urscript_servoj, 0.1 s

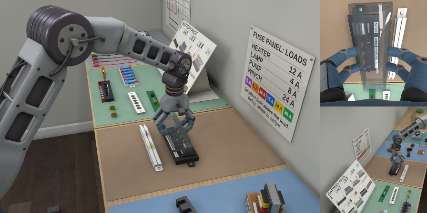R joints 33 35 86 0 59 -152, 825 -332 84, 0 0 -100, -49 87 0, 51, tips 18 -34 138, 18 33 134, -18 33 133, -18 -34 133. Torso joints 342. Base. Camera 13 -491 681, 83 21 -52, 24 -97 -1
servoj([0.5688, 0.6085, 1.5059, 0.0016, 1.0271, -2.6518])
rq_move(152)
set_thumb([0.018, -0.034, 0.138])
set_index([0.018, 0.033, 0.134])
set_middle([-0.018, 0.033, 0.133])
set_ring([-0.018, -0.034, 0.133])
set_torso([0.342])
set_base([0.000, 0.000, 0.0000])

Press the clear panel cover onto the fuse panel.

servoj([0.5809, 0.6674, 1.4033, 0.0002, 1.0650, -2.6627])
rq_move(182)
set_thumb([0.018, -0.027, 0.136])
set_index([0.018, 0.021, 0.131])
set_middle([-0.018, 0.021, 0.130])
set_ring([-0.018, -0.021, 0.129])
set_base([0.000, 0.000, -0.0003])
